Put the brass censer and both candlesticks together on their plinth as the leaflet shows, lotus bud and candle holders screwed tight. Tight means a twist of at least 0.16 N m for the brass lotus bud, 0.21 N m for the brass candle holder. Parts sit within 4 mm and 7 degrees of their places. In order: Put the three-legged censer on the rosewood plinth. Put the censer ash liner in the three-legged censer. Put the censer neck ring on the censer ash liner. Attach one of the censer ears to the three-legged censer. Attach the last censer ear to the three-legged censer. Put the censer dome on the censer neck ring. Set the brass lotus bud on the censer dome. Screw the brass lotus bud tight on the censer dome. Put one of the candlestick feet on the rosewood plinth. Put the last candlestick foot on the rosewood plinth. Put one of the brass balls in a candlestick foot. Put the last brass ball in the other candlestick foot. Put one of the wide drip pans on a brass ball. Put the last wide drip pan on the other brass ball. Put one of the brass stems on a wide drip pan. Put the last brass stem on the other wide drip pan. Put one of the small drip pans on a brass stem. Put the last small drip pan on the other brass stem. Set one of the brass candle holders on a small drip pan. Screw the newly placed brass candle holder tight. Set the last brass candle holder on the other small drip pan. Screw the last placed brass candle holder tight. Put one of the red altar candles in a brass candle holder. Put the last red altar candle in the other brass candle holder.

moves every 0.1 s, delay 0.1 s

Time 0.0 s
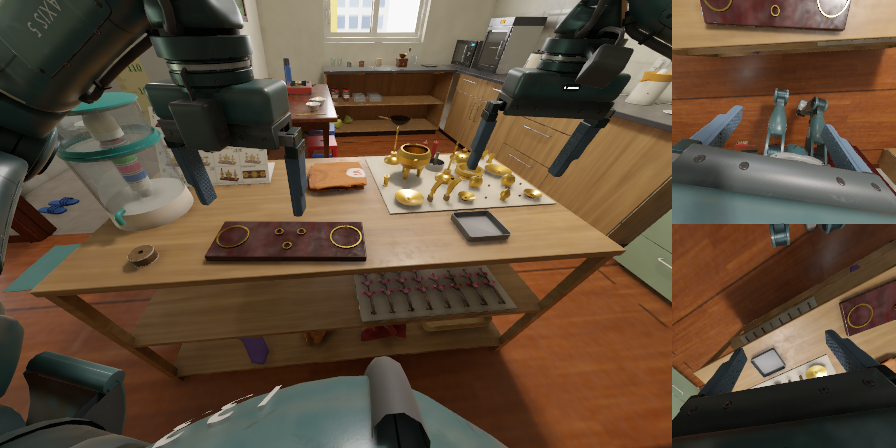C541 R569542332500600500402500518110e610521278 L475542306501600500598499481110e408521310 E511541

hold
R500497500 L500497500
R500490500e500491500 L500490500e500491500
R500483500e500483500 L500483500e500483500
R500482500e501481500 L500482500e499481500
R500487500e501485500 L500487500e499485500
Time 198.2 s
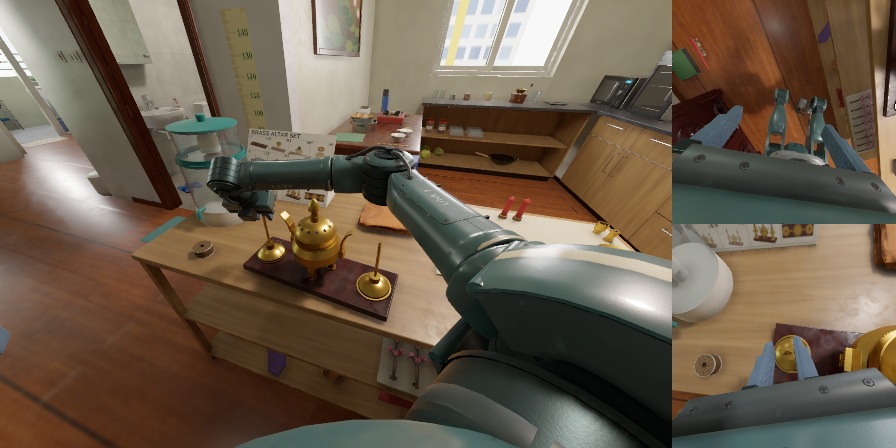C536 R448588381502582557600501495026e523541342 L427544261500600501580499560110e379523213 E463536

R515461499499505500500
R520458499499506500500
R525456498499507500500e516475500
R533461498499508500500e522479501
R540471498499508500540
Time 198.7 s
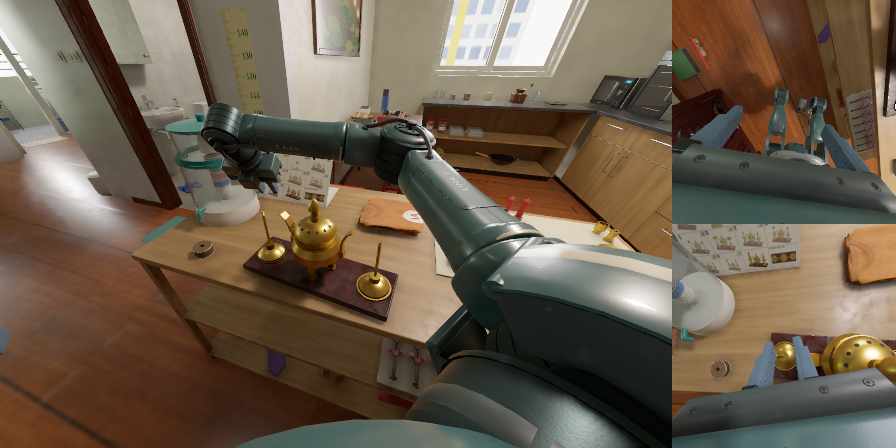C536 R458566380507582556599501486026e529531343 L427544261500600501580499560110e379523213 E463536

R548491498499508499500
R555507497499508499500
R558514497499508500500
R558515497499508500500
R558515496499508500500
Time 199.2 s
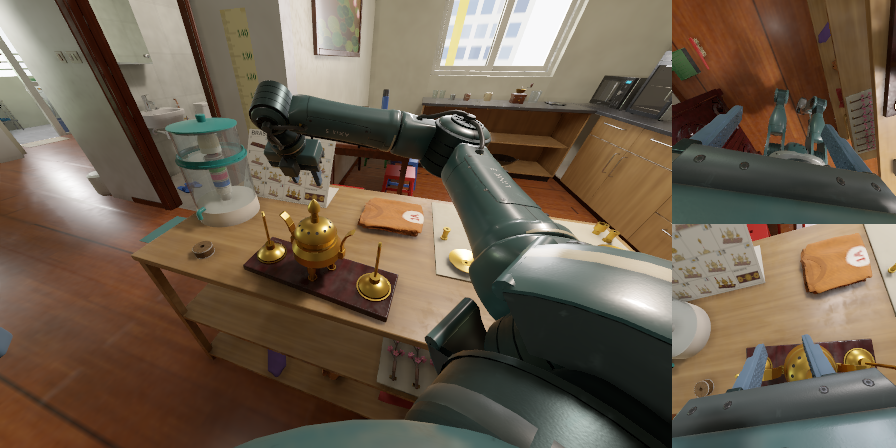C536 R485562379515583554596501472054e551530344 L427544261500600501580499560110e379523213 E463536

R558515496499508500500
R558515496499508500500
R558515497499508500500
R557514497499508500500
R557514496498508500500
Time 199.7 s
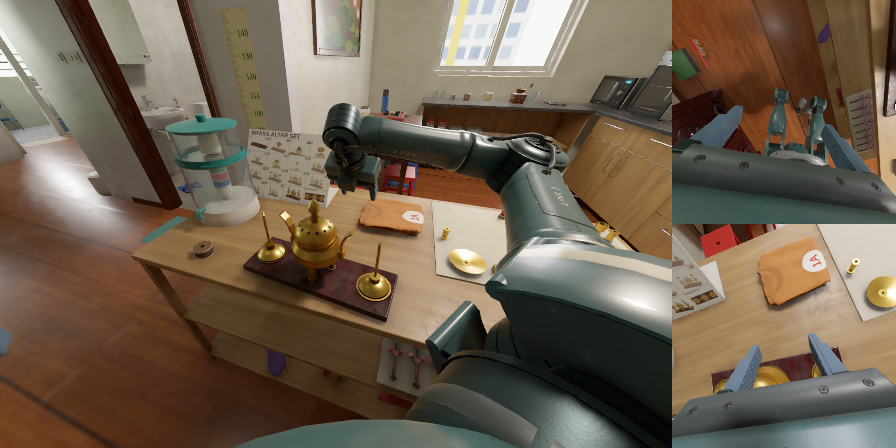C536 R517570378522584550591502458066e579537336 L427544261500600501580499560110e379523213 E463536

R558514496498508500500
R558514496499508500500
R556514496500507500500
R556514496499507500500
R558514496499508500500
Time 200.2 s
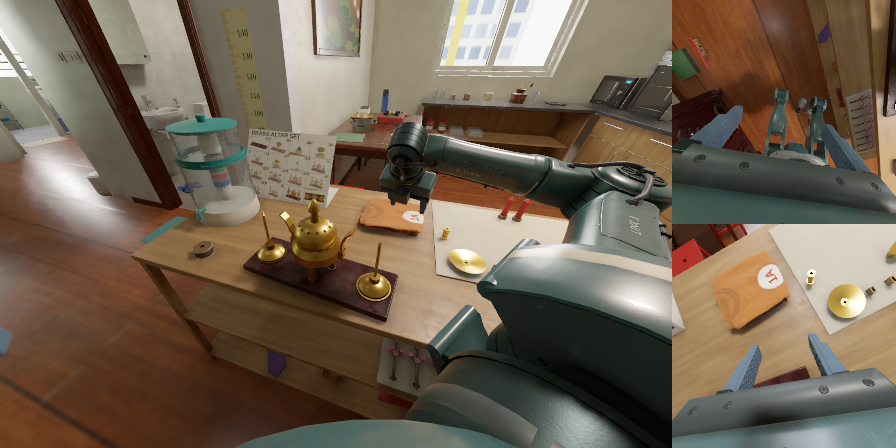C536 R549578376528585545583502445066e601542319 L427544261500600501580499560110e379523213 E463536

R558514496499508500500e524507462 Le500499500
R557514496499508500500
R557514496500508501500
R558514496500508501500
R556514496499508500500
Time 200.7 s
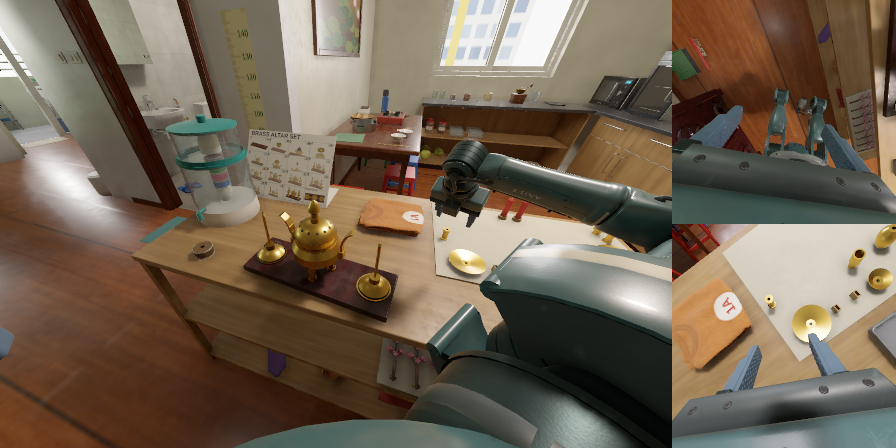C536 R582586375534586539574501433066e615545298 L427545261500600501580499560110e379523213 E463536

R557514496499508500500e508504474
R557514496500507500500e506505477
R556513496500507501500e504503482
R557514496499508501500e503502486
R556514496500508500500e502503489
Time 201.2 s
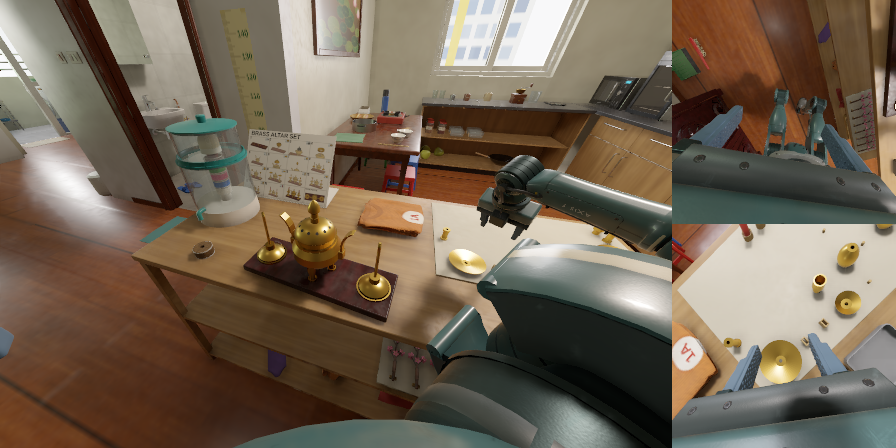C536 R614594373538587532563501423066e619547284 L427545261500600501580499560110e379523213 E463536

R557514496500508500500
R557513496500507500500
R556513497500507500500
R556514497500508501500e498505507
R556514497500508501500e497506514
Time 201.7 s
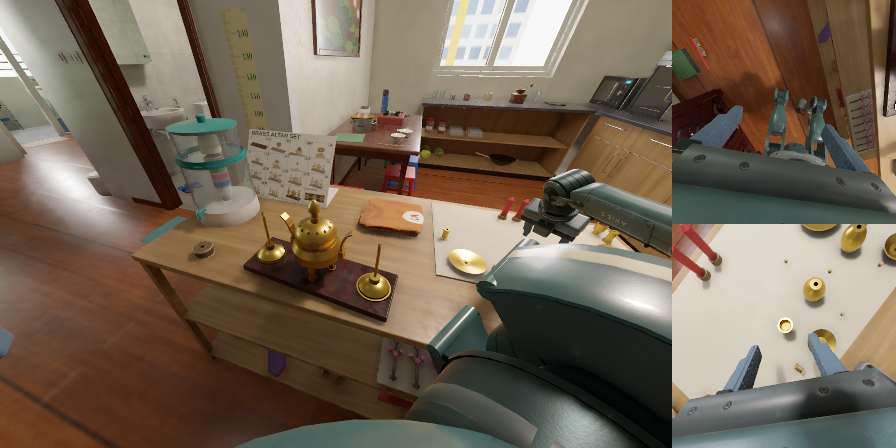C536 R645602371541588526551501414066e619548282 L427544261500600501580499560110e379523213 E463536

R554513497500507500500e496503519
R548512497500506500500e494504521
R535508498500505500500
R522504500500503500500
R510502501
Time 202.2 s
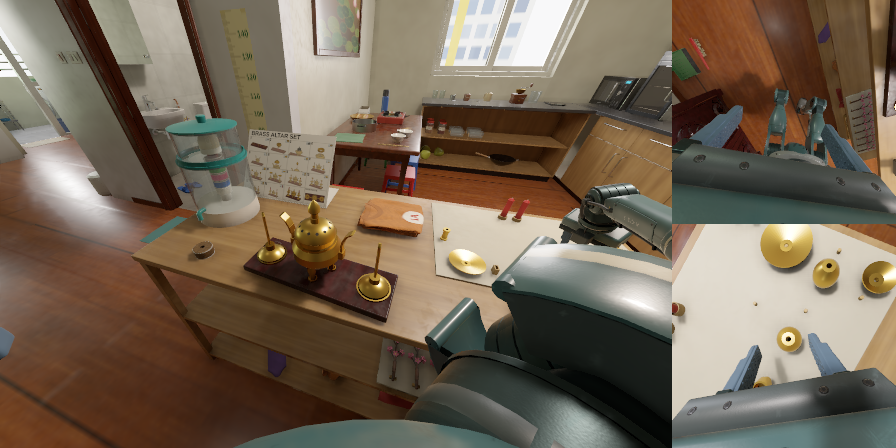C536 R673609370542589520540502408066e617550291 L427545261500600501580499560110e379523213 E463536

hold
hold
hold
hold
hold
hold
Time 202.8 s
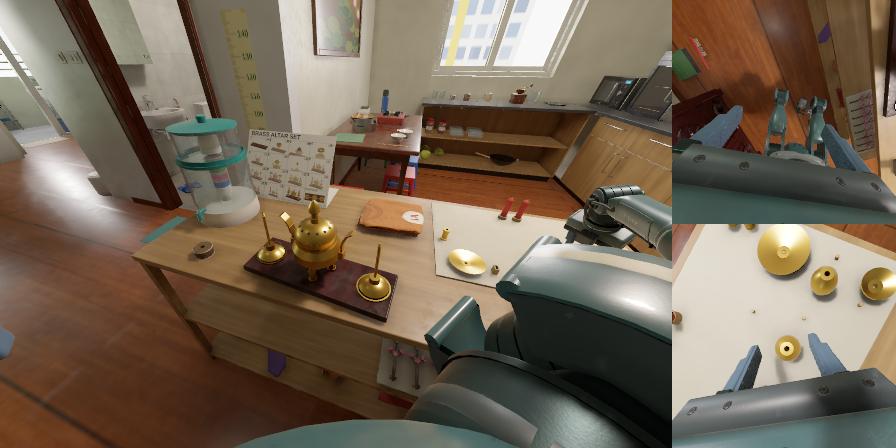C536 R675610370542589519539502408066e616551294 L427545261500600501580499560110e379523213 E463536

R499501501
hold
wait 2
R500505500
R501512500
R501519500
